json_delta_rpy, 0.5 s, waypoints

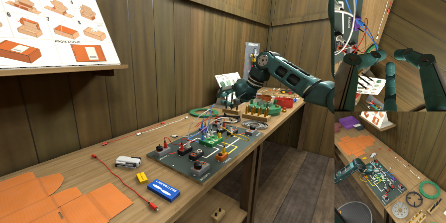R 427 -70 226, 91 -14 -39, 38 -14 92, 18, tips 0 -17 152, 15 9 152, -15 9 152. Base. Camera 19 689 396, 69 -68 -27, -71 -71 -3

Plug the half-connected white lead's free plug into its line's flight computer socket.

{"arm": {"position": {"x": 39.4, "y": 23.7, "z": -29.5}, "rotation": {"roll": 23.8, "pitch": -5.9, "yaw": -22.7}, "thumb": {"thumb_x": 0.0, "thumb_y": -0.5, "thumb_z": 0.5}, "index": {"index_x": 0.2, "index_y": 0.0, "index_z": -0.1}, "middle": {"middle_x": -0.4, "middle_y": -0.4, "middle_z": 0.1}}, "base": {"forward": 0.3, "left": 0.0, "turn_left": 0.0}}
